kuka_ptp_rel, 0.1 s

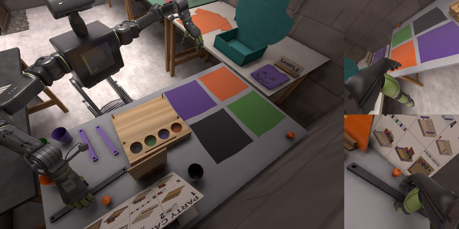R joints 97 63 -98 83 72 -57 36, 588 -417 31, 0 -1 -100, 99 -17 0, 46, tips 14 16 124, 21 77 125, 4 77 125, -12 78 122, -28 80 109. L joints 91 99 -61 113 89 -82 20, 367 472 165, 0 -1 -100, -100 -9 0, 96, tips 15 12 123, 21 -106 124, 4 -106 125, -13 -107 122, -28 -104 102. Torso joints 236. Base. Camera 885 -260 725, -37 41 -83, 73 69 1

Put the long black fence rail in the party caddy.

R: PTP_REL {A1 -0.26, A2 -0.01, A3 -0.04, A4 0.04, A5 -0.18, A6 0.24, A7 0.19}
R: GRIP(46.3)
